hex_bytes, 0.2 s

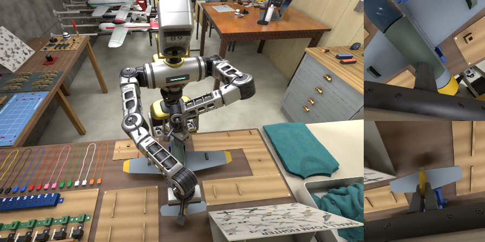R 8 706 230, 0 100 1, -99 0 -10, 5. L -23 722 528, 0 100 -1, -72 0 69, 0. Base. Camera 851, 0 72 69, 100 0 0

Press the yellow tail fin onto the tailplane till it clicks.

7F87FE7B2800800800FFF800800800800800800FFF800800800
